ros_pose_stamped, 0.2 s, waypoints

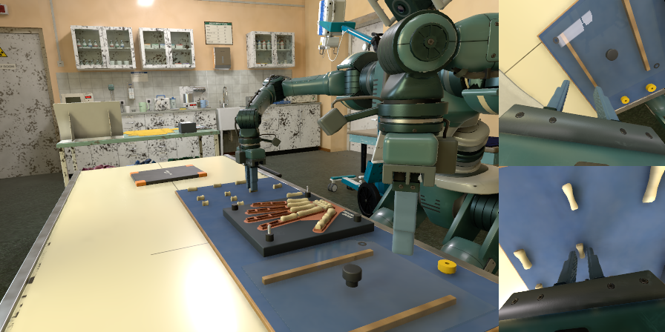R 418 -275 759, 0 1 -100, -7 100 1, 19. L 488 384 869, 0 0 -100, -72 -69 0, 46. Base. Camera 783 657 1034, -35 -91 -21, -93 37 -4
right_pose: {position: {x: 0.4175, y: -0.2752, z: 0.7592}, orientation: {x: -0.037, y: 0.999, z: 0.003, w: 0.001}}
right_gripper: {position: 0.0194}
left_pose: {position: {x: 0.4880, y: 0.3839, z: 0.8686}, orientation: {x: 0.920, y: -0.391, z: 0.002, w: 0.001}}
left_gripper: {position: 0.0463}
base: {forward: 0.0000, left: 0.0000, turn_left: 0.000}

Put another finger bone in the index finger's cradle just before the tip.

right_pose: {position: {x: 0.4175, y: -0.2752, z: 0.7552}, orientation: {x: -0.037, y: 0.999, z: 0.003, w: 0.001}}
left_pose: {position: {x: 0.4879, y: 0.3840, z: 0.8686}, orientation: {x: 0.920, y: -0.391, z: 0.002, w: 0.001}}
